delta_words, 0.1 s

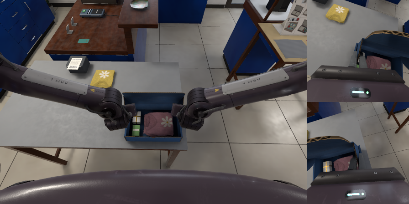R 136 590 347, 5 75 66, 98 8 -17, 6. L -132 590 346, -6 75 66, 98 -8 17, 6. Base. Head 0 57. Camera 791, 0 84 54, 100 0 0

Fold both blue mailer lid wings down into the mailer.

R away 1 ccw 4 tipright 2 close 3 L down 1 cw 4 tipleft 2 close 3 B500500500
